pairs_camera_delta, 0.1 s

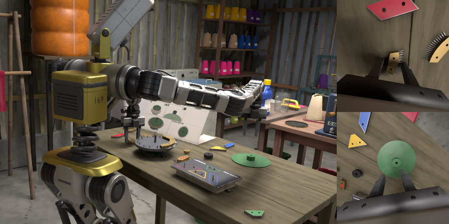R 367 95 1473, -6 97 22, 100 7 -4, 42. L -182 139 1649, -6 97 22, 89 -5 45, 49. Base. Camera 534, 6 -97 -22

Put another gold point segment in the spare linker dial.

R: position x=+7 y=+0 z=+0 rotation rx=+0.1 ry=+0.0 rz=-0.5 | L: position x=+0 y=+0 z=+1 | base forward=+0 left=+0 turn_left=+0.0
